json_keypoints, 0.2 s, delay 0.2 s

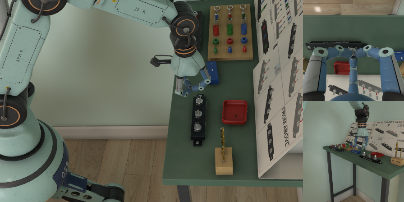R 459 123 67, 1 0 -100, 53 85 0, 6, tips 0 -11 132, 10 6 132, -9 5 132. Camera 552 -797 958, -16 70 -70, 99 8 -15
{"arm": {"points": [458.6, 122.5, 187.2, 452.3, 111.4, 67.2, 466.3, 133.7, 67.3], "thumb": [0.0, -11.5, 132.0], "index": [10.1, 6.1, 131.8], "middle": [-8.9, 5.0, 131.7]}}

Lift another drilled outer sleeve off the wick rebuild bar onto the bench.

{"arm": {"points": [437.2, 185.3, 168.9, 431.4, 175.6, 48.8, 444.2, 196.0, 48.9], "thumb": [0.0, 4.5, 119.1], "index": [-10.9, -6.9, 110.8], "middle": [11.2, -7.0, 111.7]}}
